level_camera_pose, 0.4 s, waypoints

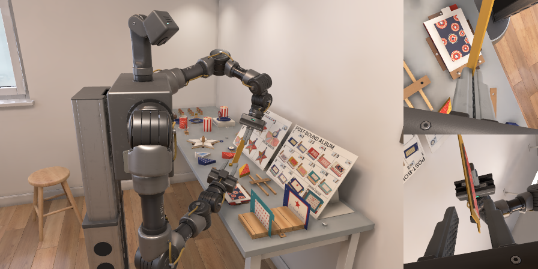R 129 538 1119, 44 -34 83, -89 -24 38, 32. L 202 493 1266, -37 88 -30, -89 -24 38, 0. Base. Camera 731, 0 34 94, 100 -1 0
R532634530544466583411476538032 L551623566463588470411476538000 B500500500

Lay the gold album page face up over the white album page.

R533634531 L550623566463588470411475538000
